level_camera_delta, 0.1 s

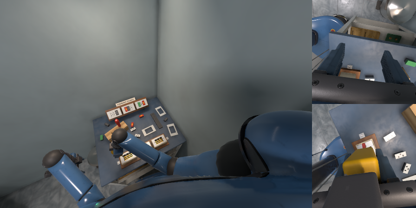R -248 707 181, -31 95 -8, -25 0 97, 46. L -470 757 109, 0 100 0, -44 0 90, 72. Base. Camera 932, 0 78 63, 100 0 0

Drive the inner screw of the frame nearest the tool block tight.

R534498517500503500490 L501500500500500500500 B500500500
